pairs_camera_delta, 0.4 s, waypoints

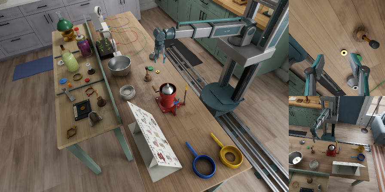R 121 -275 1333, 9 64 76, -98 -6 17, 54. Camera 1071, -9 -63 -77

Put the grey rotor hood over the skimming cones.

position x=-19 y=-87 z=+136 rotation rx=+1.4 ry=+4.5 rz=+5.5
